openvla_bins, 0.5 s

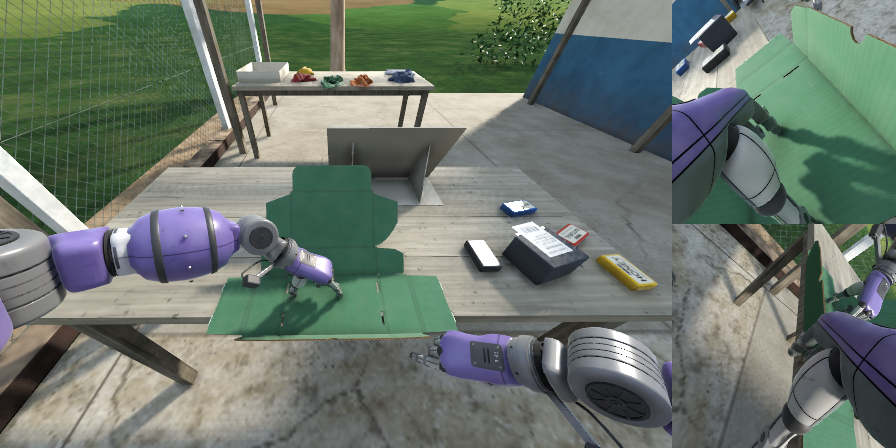R 206 262 419, 5 54 84, -97 -17 16, 71, tips 15 -12 123, 15 104 124, 6 44 74, -10 40 66. L -45 169 546, 1 73 69, -100 1 0, 69, tips 16 11 122, 15 -101 125, 6 -44 75, -10 -40 66. Base. Head 0 43. Camera 1290, 0 -73 -68

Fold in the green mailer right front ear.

134 125 129 129 133 117 190 128 128 128 128 128 128 128 128 128 128 128 128 128 128 128 128 128 128 143 126 127 128 128 128 128 128 128 128 128 128 128 128 128 128 128 128
